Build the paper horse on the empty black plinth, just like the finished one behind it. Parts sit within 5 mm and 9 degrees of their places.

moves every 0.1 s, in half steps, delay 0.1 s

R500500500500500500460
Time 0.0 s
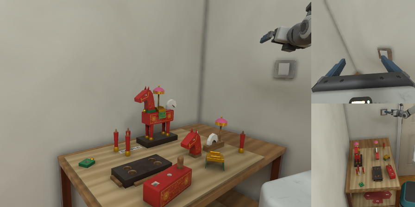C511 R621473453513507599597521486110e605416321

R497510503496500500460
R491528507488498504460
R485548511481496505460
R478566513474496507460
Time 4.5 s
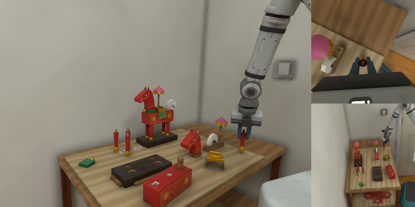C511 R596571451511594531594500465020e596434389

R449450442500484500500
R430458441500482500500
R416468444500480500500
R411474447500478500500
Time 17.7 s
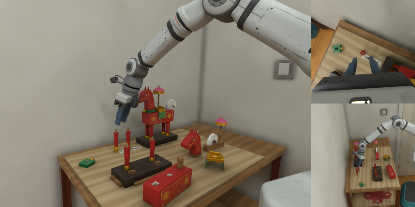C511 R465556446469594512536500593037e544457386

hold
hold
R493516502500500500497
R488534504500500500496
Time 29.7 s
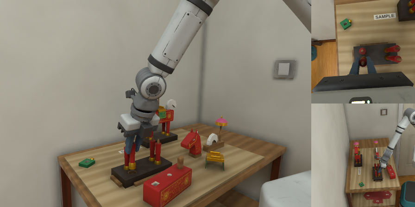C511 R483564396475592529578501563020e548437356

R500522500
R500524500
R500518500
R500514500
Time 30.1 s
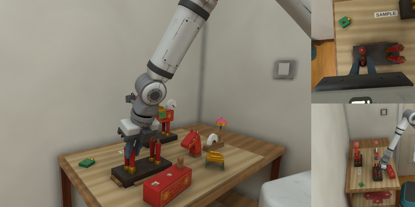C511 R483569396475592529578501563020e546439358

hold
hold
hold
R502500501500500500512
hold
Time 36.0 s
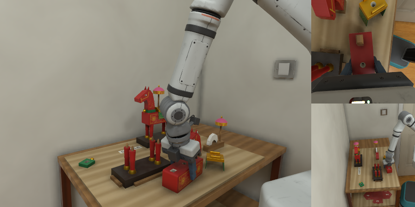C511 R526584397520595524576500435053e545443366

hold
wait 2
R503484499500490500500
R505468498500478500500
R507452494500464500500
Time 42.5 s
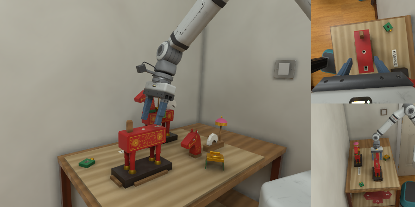C511 R498543409474595482442499582066e566431369

R597520516500536500500
R595526515500538500500
R591530514501538498500
R587532512501536498500
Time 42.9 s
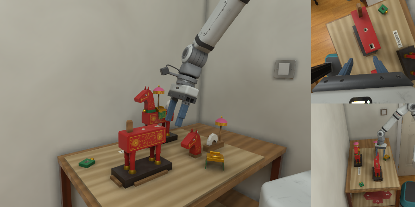C511 R518547412470595489465500594061e577426368

R587534512501536498500
R587538512500538500500
R587542512500538500500
R590544511501536498500
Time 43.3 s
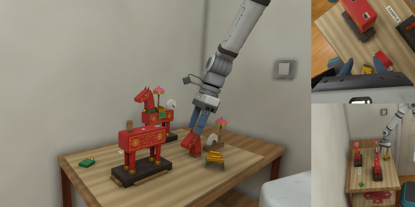C511 R539555415468595498496500600061e585425370

R586546511501532498500
R576546510501528498500
R554540506501522498500
R533530504501514498500
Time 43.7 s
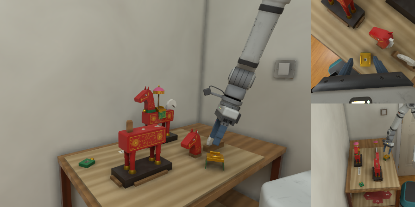C511 R555564417469595505517500599061e589426375

R515518501500506500500
R504506500500502500500
hold
hold
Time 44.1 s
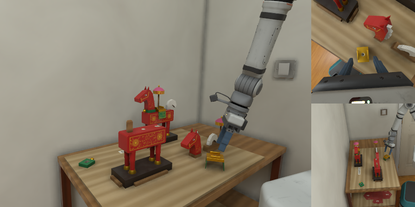C511 R559568418469595507523500597061e590428378

R495516502500500500497
R489532502500500500496
R486538503
R489534502500500500497
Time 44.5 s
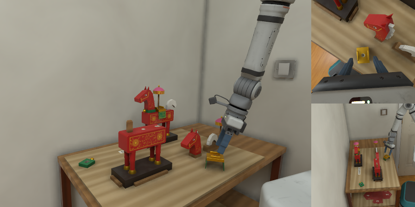C511 R558573418470595507523500597057e587431383

R491530501
R493526502500500500497
hold
R500504500502500501497
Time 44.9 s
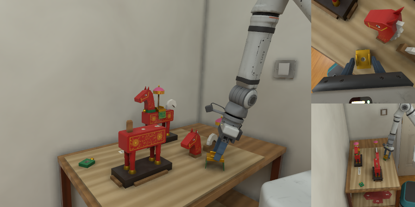C511 R556579418470595507523500597052e584435387

hold
R500500500500500500497
hold
R500500500500500500497
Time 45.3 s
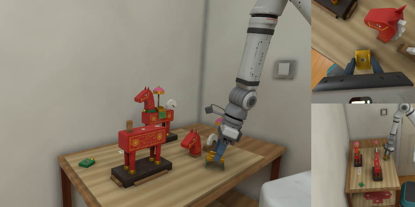C511 R556579418469595508523499597046e584435388

hold
hold
hold
R500500500500500500497
R500500500500500500496
R500500500500500500509
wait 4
R498480499500502500500
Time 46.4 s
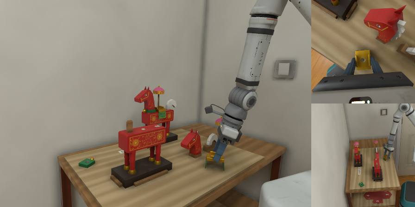C511 R556579418469595508523499597043e584435388

R498456499500504500500
R493430497500510500500
R486414497500514500500
R474406496500518500500
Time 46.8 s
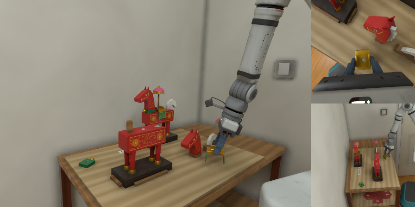C511 R555568418470595509528499596043e588427375

R462404494500520500500
R446408490498522499500
R436416488497524501500
R426426487499524502500
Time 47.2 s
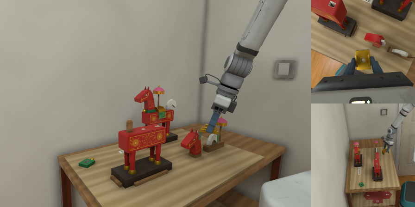C511 R547550416471595513540500592043e590420361

R418434486500524500500
R408444482500526500500
R405456480499526502500
R401466479499524502500
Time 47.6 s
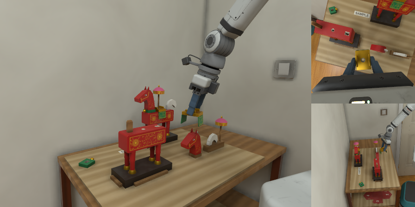C511 R527535413475595519558499582043e588418350

R398474480499524502500
R396486479499522502500
R399498478499522502500
R407512481499520502500
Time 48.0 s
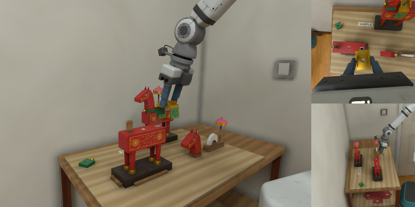C511 R506530409478595522571500571043e577421352

R421526482500516500500
R450534490500510500500
R480532497
R496520499499502502500
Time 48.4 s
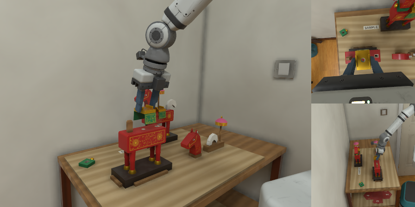C511 R491536406481595524577500563043e567426354

hold
hold
R502498501
R502500501
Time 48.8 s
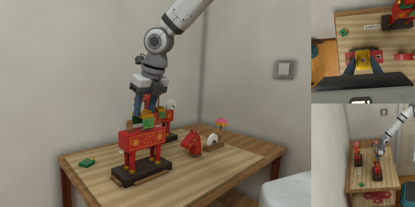C511 R491538406480595524578500563043e566426355

R502508501
R502516501
R502520501
R502522501
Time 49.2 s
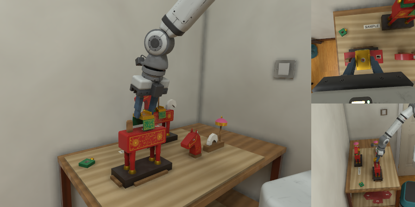C511 R491539406480595524578500563043e566426355

R500524500
R500524500
R500522500
R500522500
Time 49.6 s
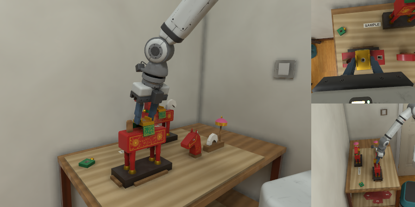C511 R492544406480595524578500563043e563428357

R500518500
R500514500
hold
hold
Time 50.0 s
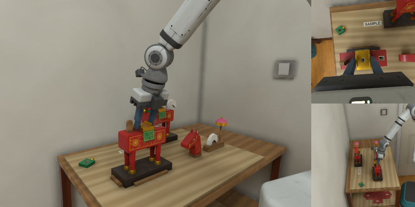C511 R491548406480595524578500563043e561429358

hold
R500500500500500500512
hold
hold
hold
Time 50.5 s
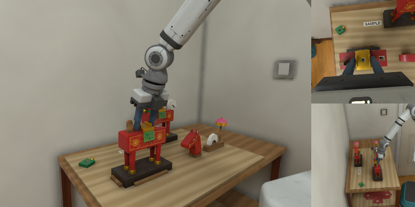C511 R492548406480595524578500563051e561429358

hold
hold
R504482495
R508462490
R508442486500504500500
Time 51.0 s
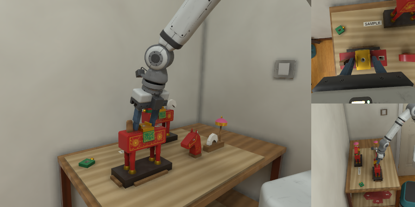C511 R492546406480595524578500563055e564428356

R498438489500512500500
R472452496500518500500
R445474503500524500500
R426502508502530501500
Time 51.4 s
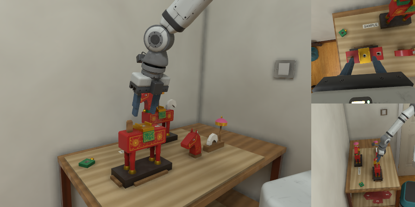C511 R489535404482595526584501555055e564427353

R418520513502534501500
R420532514502534501500
R426538514502534501500
R430542514502534501500
